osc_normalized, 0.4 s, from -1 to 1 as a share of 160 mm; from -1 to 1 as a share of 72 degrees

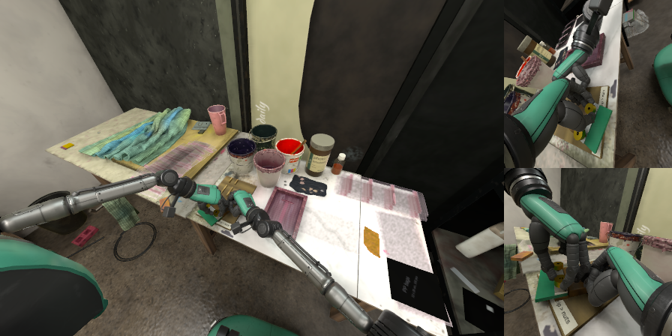R 480 250 36, 11 72 -69, 78 37 51, 0, tips 21 44 80, 19 40 121, 6 44 75, -10 40 66, -22 38 60. L 427 274 47, 3 0 -100, -42 91 -2, 16, tips 14 -33 123, 25 -63 125, 6 -65 125, -10 -42 57, -21 -41 51. Base. Camera 138 24 596, 69 24 -69, 29 -96 -4

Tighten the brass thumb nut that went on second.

[0.000, 0.000, 0.000, 0.000, 0.000, 0.000, 1.00, 0.000, 0.000, 0.000, 0.000, 0.000, 0.000, 0.000, 0.000, 0.000, 0.000, 0.000, 0.000, 0.000, 0.000, 0.000, 0.023, 0.011, -0.009, 0.010, -0.008, -0.632, 0.97, 0.009, 0.002, 0.003, 0.000, 0.000, 0.000, 0.000, 0.000, 0.000, 0.002, -0.011, -0.004, -0.004, -0.010, -0.010, 0.000, 0.000, 0.000]
